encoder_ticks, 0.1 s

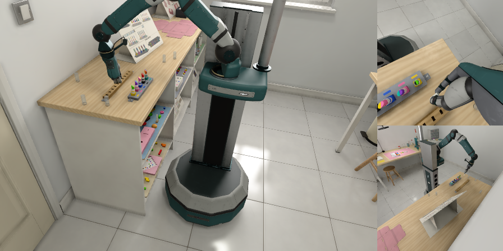R joints 76 40 89 59 -94, 144 -494 914, -60 -7 -80, 74 32 -59, 1, tips 16 35 125, 16 59 126, 6 44 69. Torso joints 619. Base. Camera 1166 61 1526, -77 -15 -62, -23 97 6
2917,2501,3064,2719,984,1,16,35,125,16,59,126,6,44,69,619,0,0,2048

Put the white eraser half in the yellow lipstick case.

2920,2515,3047,2808,782,0,17,41,124,17,53,124,6,44,69,619,0,0,2048
